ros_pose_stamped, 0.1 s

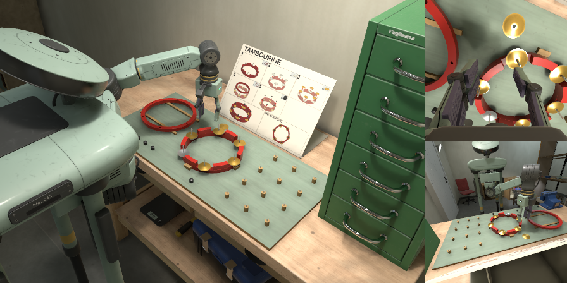R 711 108 101, -1 -1 -100, 34 -94 0, 54. Base. Camera -160 -754 929, 57 55 -62, 70 -71 1
pose: {position: {x: 0.7109, y: 0.1085, z: 0.1009}, orientation: {x: 0.985, y: 0.171, z: -0.003, w: 0.002}}
gripper: {position: 0.0537}
base: {forward: 0.0000, left: 0.0000, turn_left: 0.000}

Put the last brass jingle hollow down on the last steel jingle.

pose: {position: {x: 0.7498, y: 0.1018, z: 0.0939}, orientation: {x: 0.968, y: 0.252, z: 0.001, w: 0.000}}
base: {forward: -0.0001, left: 0.0000, turn_left: 0.000}
